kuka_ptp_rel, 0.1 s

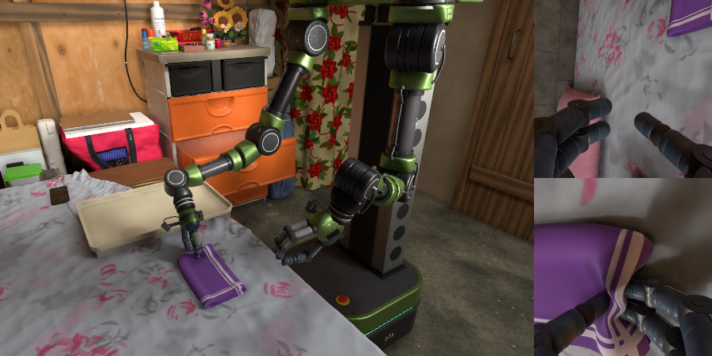R joints -1 23 59 52 -85 84, 593 -100 488, 0 20 -98, 0 -98 -20, 4, tips 0 -18 143, 12 6 142, -12 1 146. L joints 23 -6 125 18 -107 -28, 517 288 691, 82 -26 -51, -53 0 -85, 20, tips 0 19 146, 12 -18 146, -12 -18 146. Torso joints 368. Base. Camera 911 847 1192, -48 -77 -41, -85 53 0

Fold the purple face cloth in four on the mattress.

R: PTP_REL {A1 -0.12, A2 -0.26, A3 0.99, A4 -0.04, A5 -0.36, A6 0.65}
R: GRIP(0.0)
L: GRIP(20.0)
